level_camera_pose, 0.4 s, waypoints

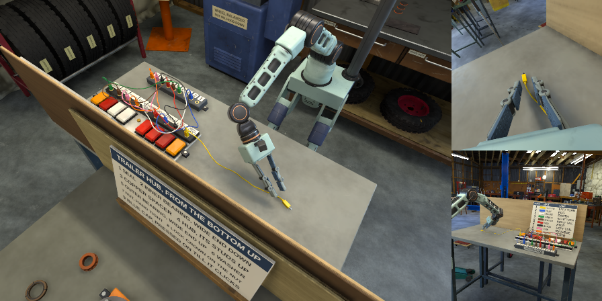R 191 783 416, 48 62 -62, -79 0 -61, 28. Base. Camera 836, 2 81 59, 100 -3 0
R548696354548562438421500439028 B500500500

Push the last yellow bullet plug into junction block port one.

R555703348548562438421500439028
